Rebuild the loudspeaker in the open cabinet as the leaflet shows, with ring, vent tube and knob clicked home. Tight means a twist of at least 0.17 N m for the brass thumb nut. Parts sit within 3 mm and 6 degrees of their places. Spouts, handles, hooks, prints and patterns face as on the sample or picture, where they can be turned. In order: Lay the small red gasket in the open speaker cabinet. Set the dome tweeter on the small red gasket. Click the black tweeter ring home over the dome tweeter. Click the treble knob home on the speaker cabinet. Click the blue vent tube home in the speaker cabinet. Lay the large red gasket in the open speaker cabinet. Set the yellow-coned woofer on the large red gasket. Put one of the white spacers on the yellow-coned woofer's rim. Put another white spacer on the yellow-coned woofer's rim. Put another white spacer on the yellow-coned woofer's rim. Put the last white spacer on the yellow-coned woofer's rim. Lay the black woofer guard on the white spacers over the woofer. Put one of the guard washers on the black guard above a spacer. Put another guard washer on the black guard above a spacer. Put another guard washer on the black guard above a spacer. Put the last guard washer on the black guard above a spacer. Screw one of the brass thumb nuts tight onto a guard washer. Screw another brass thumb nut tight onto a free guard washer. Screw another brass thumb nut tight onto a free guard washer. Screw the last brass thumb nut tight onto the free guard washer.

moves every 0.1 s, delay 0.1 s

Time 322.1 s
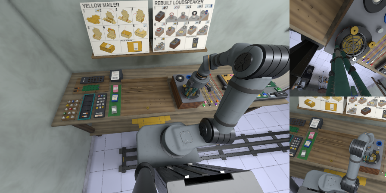C559 R586659350500600500535500594023e582549304

R500501502500555500500
R500501502500556500500
R500501502500555500500
R500501502500555499500
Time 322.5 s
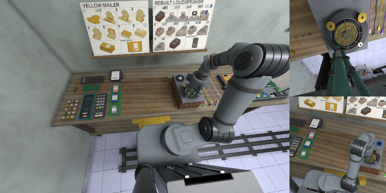C559 R586659350500600500588500547023e582549305

R500501502500556499500e500501500
R500501502501556499500
R500501502501556499500
R500501502501555499500
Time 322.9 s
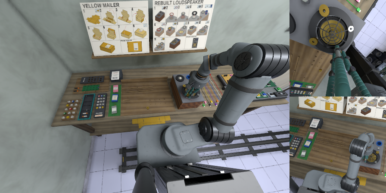C559 R585659350500600500590500457023e582549305

R500501502500555500500
R500501502500555500500
R500501502501555499500e500501498
R500501501501556499500
